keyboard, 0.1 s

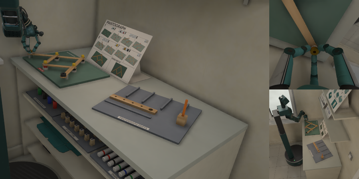R -580 550 1557, 0 100 -1, -81 -1 -59, 25, tips 0 -20 152, 18 11 152, -18 11 152. Base. Camera 1393, 5 43 90, 99 -12 0

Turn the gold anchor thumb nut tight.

> q10 z2
